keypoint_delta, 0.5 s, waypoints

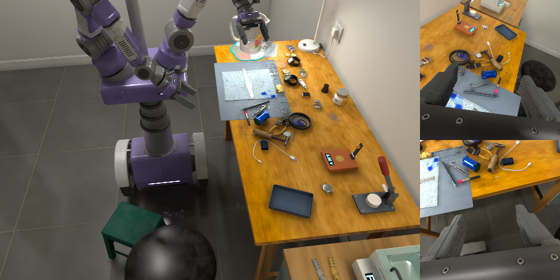R -87 864 994, 75 67 -2, 1 -4 -100, 77. L 186 763 1261, 29 45 -84, -93 -9 -36, 94. Camera 1057, -1 75 67, 100 2 0

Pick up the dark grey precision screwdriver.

R603536544477506520505510541
